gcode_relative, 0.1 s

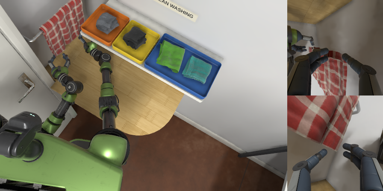R 831 106 190, 78 41 48, 20 -88 43, 40, tips 0 -29 146, 12 28 147, -12 28 147. L 594 201 194, 92 35 -16, -33 93 14, 34, tips 0 26 146, 12 -25 146, -12 -25 147. Base. Camera 7 -268 1284, 37 -5 -93, 14 -98 11

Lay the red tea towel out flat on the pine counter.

T1 G91 G1 X0.2 Y0.0 Z3.2 A0.0 B0.0 C0.0 S39.3
T2 G91 G1 X0.7 Y-0.2 Z3.1 A0.0 B0.0 C0.0 S34.0
